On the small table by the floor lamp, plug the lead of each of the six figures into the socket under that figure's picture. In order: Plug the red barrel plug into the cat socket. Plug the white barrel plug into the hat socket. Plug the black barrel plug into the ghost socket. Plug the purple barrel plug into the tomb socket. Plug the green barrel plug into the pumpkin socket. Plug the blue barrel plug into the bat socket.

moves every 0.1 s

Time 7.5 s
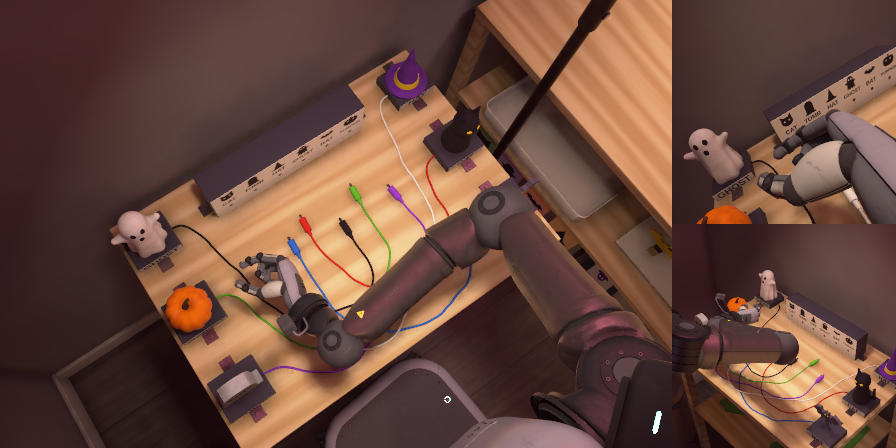C573 R468731302407534513518511598010t512523604i513555605m505537563r491534556e561694314

R512507498488524457500e490532480
R514508496486524455500e450555510
R516506496485525452500
R520507495484527450500
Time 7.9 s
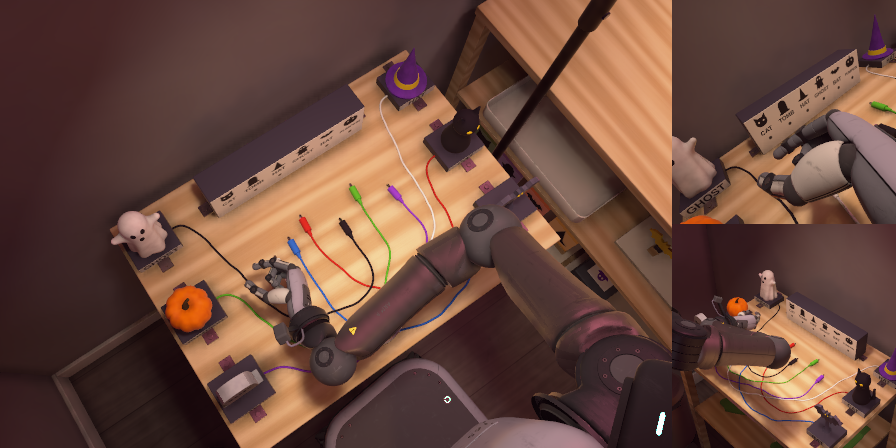C573 R472736302413538531537510592010t512523604i513555605m505537563r491534556e558700308

R519505493482524449500
R513498496481517452500
R512496498480515452500
hold
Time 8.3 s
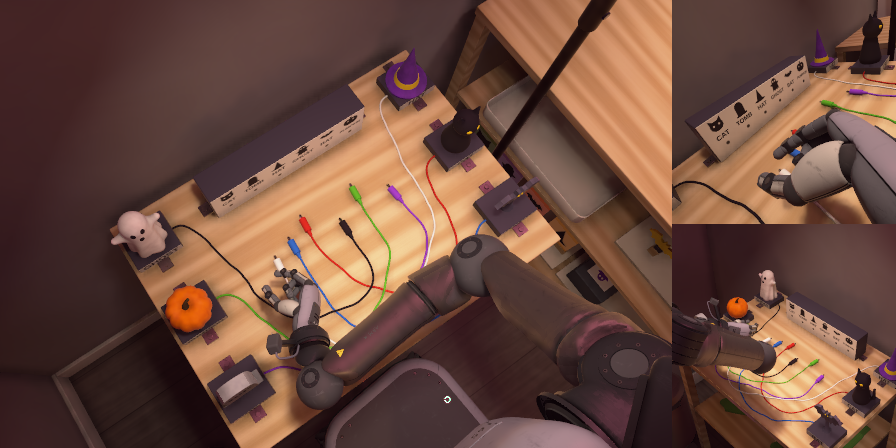C573 R479741300428546551561508579010t512523604i513555605m505537563r491534556e556705298

hold
hold
hold
R495486505
